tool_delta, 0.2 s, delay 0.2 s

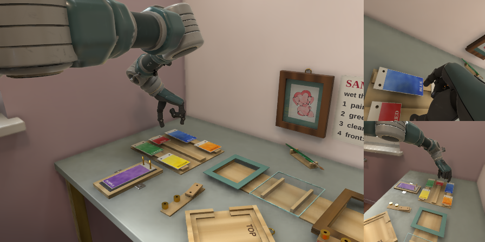R -48 360 952, -2 100 -1, 94 2 33, 39, tips 15 10 125, 15 84 126, 6 44 74, -10 40 66, -22 39 59. Base. Camera 449, -1 35 94, 100 4 0

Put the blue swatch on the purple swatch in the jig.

R537539534499501465499t500500500i500500500m500500500r500500500l500500500 B500500500
